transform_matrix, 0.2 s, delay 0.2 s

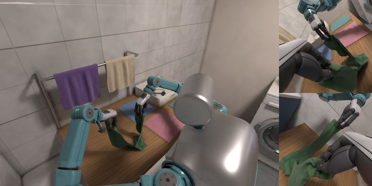R 475 -54 202, 1 18 -98, 7 98 18, 1, tips 15 35 125, 21 50 126, 3 51 127. L 485 148 242, 3 -17 -99, -16 97 -17, 0, tips 15 -35 125, 22 -50 125, 4 -48 125. Base. Camera 30 456 762, 57 -64 -51, -75 -66 -1
right matrix: -0.997 0.073 0.009 0.475 0.074 0.981 0.177 -0.054 0.004 0.177 -0.984 0.202; gripper: 0.001; thumb: 0.015 0.035 0.125; index: 0.021 0.050 0.126; middle: 0.003 0.051 0.127
left matrix: -0.987 -0.160 0.031 0.485 -0.163 0.972 -0.170 0.148 -0.003 -0.172 -0.985 0.242; gripper: 0.000; thumb: 0.015 -0.035 0.125; index: 0.022 -0.050 0.125; middle: 0.004 -0.048 0.125
base: 0.000 0.000 0.000

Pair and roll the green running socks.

right matrix: -0.997 0.073 0.009 0.475 0.074 0.981 0.177 -0.055 0.005 0.177 -0.984 0.207; gripper: 0.000; thumb: 0.016 0.049 0.121; index: 0.020 0.041 0.122; middle: 0.004 0.045 0.123
left matrix: -0.987 -0.160 0.031 0.485 -0.163 0.972 -0.170 0.147 -0.003 -0.172 -0.985 0.244; thumb: 0.016 -0.048 0.121; index: 0.021 -0.042 0.123; middle: 0.005 -0.045 0.124
